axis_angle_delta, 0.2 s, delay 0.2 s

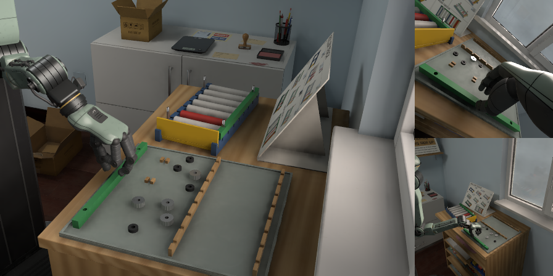R 491 -52 61, 7 2 -100, 96 26 7, 26, tips 19 34 149, 31 79 150, 8 79 150, -13 48 80. Base. Camera 1153 -718 668, -45 74 -49, 84 54 4

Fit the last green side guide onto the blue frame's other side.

position: -0.4 0.0 -1.0; rotation: -0.33 -0.52 -0.78 0.1; gripper: 2.6; thumb: 0.0 0.0 0.0; index: -0.1 0.0 0.0; middle: 0.0 0.0 0.0; ring: 0.0 0.0 0.0
